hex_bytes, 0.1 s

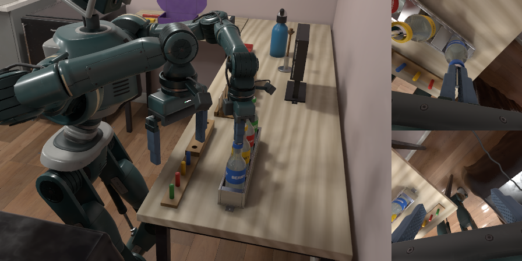R -26 429 693, 0 100 0, -71 0 -71, 110. L 127 569 968, 1 100 -1, 16 -1 -99, 6. Base. Camera 773, 1 49 87, 100 -2 0

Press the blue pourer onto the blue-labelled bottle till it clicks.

8008008008008008000008018007A6800800800FF2800800800
